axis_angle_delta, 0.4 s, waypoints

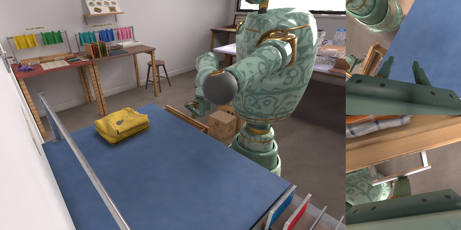R 361 -173 654, 26 0 -97, 65 -74 18, 0. L 302 177 934, 0 0 -100, 45 89 0, 50. Base. Camera 351 984 1376, 10 -86 -50, -99 -9 -4

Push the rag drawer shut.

right position: 3.1 2.9 0.0; rotation: 0.54 -0.84 -0.01 3.7
left position: 0.1 0.0 0.0
base: 0.0 0.0 0.0
